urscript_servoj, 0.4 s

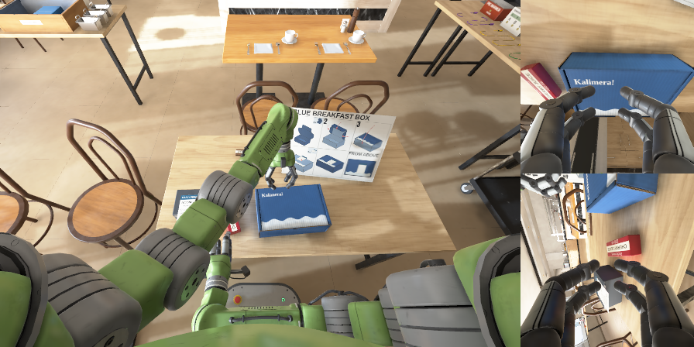R joints -91 -20 30 80 82 108 55, 300 138 116, 90 4 -44, -44 -4 -90, 20, tips 19 -18 147, 18 18 147, -18 18 147, -18 -18 147. L joints -28 33 34 26 136 142 -110, 500 -62 153, -34 -5 -94, 10 -100 1, 35, tips 19 26 146, 18 -25 147, -18 -25 147, -18 25 147. Torso joints 775. Base. Head 0 57. Camera 105 22 828, 54 -1 -84, 0 -100 1
servoj([-1.5955, -0.3537, 0.5246, 1.4046, 1.4243, 1.8772, 0.9555]) # right
rq_move(215) # right
set_thumb([0.019, -0.018, 0.147]) # right
set_index([0.018, 0.018, 0.147]) # right
set_middle([-0.018, 0.018, 0.147]) # right
set_ring([-0.018, -0.018, 0.147]) # right
servoj([-0.4823, 0.5823, 0.5968, 0.4466, 2.3778, 2.4730, -1.9139]) # left
rq_move(184) # left
set_thumb([0.019, 0.026, 0.146]) # left
set_index([0.018, -0.025, 0.147]) # left
set_middle([-0.018, -0.025, 0.147]) # left
set_ring([-0.018, 0.025, 0.147]) # left
set_torso([0.775])
set_base([0.000, 0.000, 0.0000])
set_head([0.0018, 0.9936])

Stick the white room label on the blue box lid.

servoj([-1.5927, -0.3422, 0.5215, 1.3933, 1.4275, 1.8733, 0.9539]) # right
set_middle([-0.018, 0.019, 0.147]) # right
servoj([-0.4766, 0.5754, 0.6055, 0.4460, 2.3751, 2.4764, -1.9251]) # left
set_base([0.000, -0.003, -0.0032])
set_head([-0.0008, 0.9921])
